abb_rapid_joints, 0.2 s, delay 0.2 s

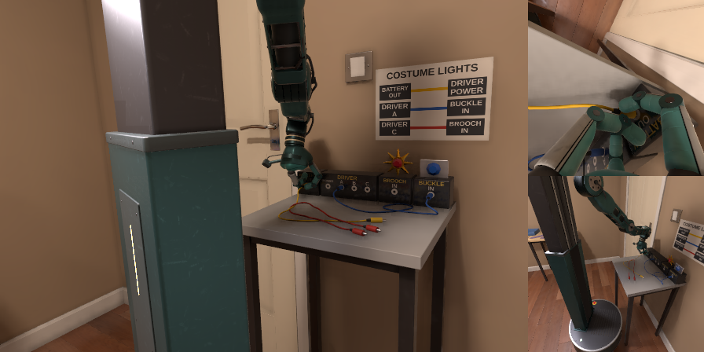R joints -49 43 38 9 -99 27, 423 387 20, 31 12 -94, 87 36 34, 21, tips 0 29 104, 12 7 133, -12 7 133. Torso joints 731. Base. Camera -265 -487 273, 52 84 -18, 84 -54 -5
MoveAbsJ [-49.0,42.6,38.2,8.9,-99.2,27.0], vmax, fine, tool0;
g_MoveTo 20.7;
Set_thumb [0.0,28.6,104.1];
Set_index [12.0,6.9,133.1];
Set_middle [-11.6,6.7,132.9];
Set_torso [730.6];
Set_base [0.0,0.0,0.0];

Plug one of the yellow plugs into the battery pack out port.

MoveAbsJ [-48.3,48.6,26.1,8.6,-92.9,25.4], vmax, fine, tool0;
g_MoveTo 6.1;
Set_thumb [0.0,29.6,106.1];
Set_index [0.8,0.4,124.6];
Set_middle [-0.4,0.2,124.4];
Set_base [0.1,0.0,0.0];
